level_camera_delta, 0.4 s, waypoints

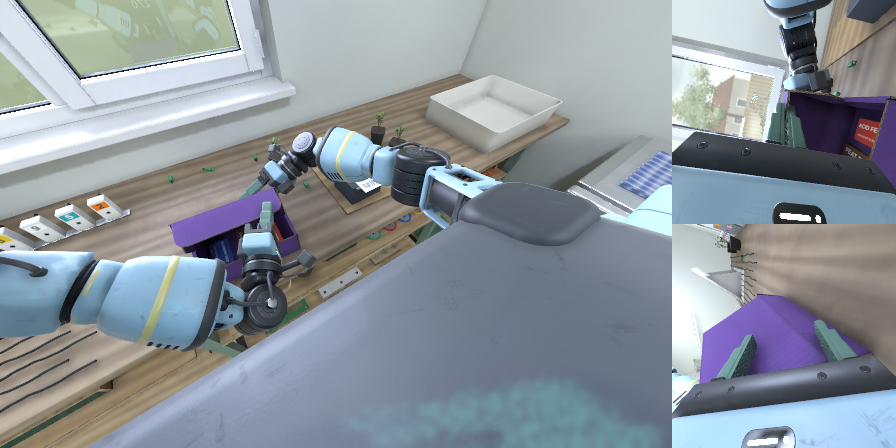R -230 464 429, -76 48 -44, 17 80 57, 82. L -146 366 314, -10 -6 99, -4 100 6, 2. Base. Head -32 53. Camera 560, 0 80 60, 100 0 0

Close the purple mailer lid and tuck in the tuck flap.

R500500498499500500499 L499516501520500512511 B500500500
